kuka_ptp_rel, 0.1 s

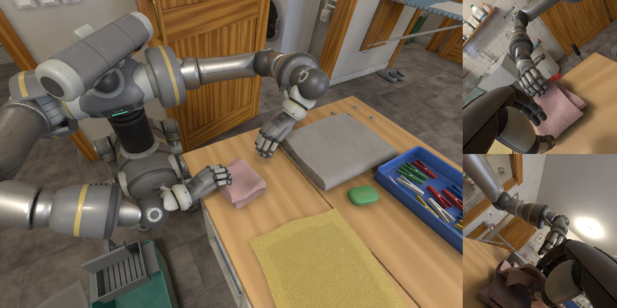R joints 144 15 -117 94 -130 -31 -137, 636 204 50, -11 76 -64, -9 64 77, 12, tips 12 30 104, 18 56 104, 3 53 105, -11 51 102, -23 53 92. L joints -38 100 98 97 131 -85 -60, 635 344 105, 1 -9 -100, -15 98 -9, 22, tips 13 -22 105, 17 -57 105, 4 -57 105, -11 -57 102, -23 -58 92. Torso joints 66. Camera 982 64 563, -60 30 -74, 44 90 0

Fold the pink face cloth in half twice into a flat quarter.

R: PTP_REL {A1 0.17, A2 0.53, A3 -0.29, A4 0.21, A5 -0.29, A6 -0.39, A7 0.21}
R: GRIP(24.7)
R: SET_thumb({thumb_x 0.2, thumb_y -4.3, thumb_z 0.1})
R: SET_index({index_x 0.0, index_y 2.7, index_z -0.1})
R: SET_middle({middle_x 0.0, middle_y 2.6, middle_z 0.1})
R: SET_ring({ring_x 0.0, ring_y 3.9, ring_z 0.0})
R: SET_little({little_x 0.0, little_y 3.4, little_z 0.0})
